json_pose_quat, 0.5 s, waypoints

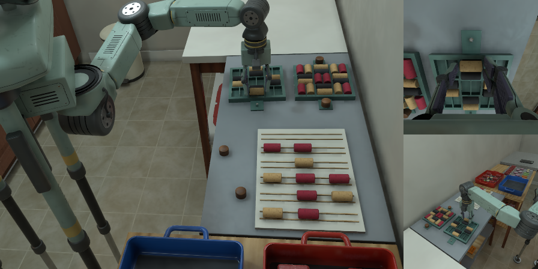R 721 116 44, 0 0 -100, -94 33 0, 52. Base. Camera 372 -874 795, 12 74 -66, 96 -25 -11
{"arm": {"position": [0.721, 0.116, 0.044], "rotation": [0.002, -0.580, 0.815, -0.001], "gripper": 0.052}, "base": [0.000, 0.000, 0.000]}

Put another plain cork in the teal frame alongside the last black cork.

{"arm": {"position": [0.722, 0.116, 0.059], "rotation": [0.002, -0.576, 0.817, 0.001], "gripper": 0.029}}
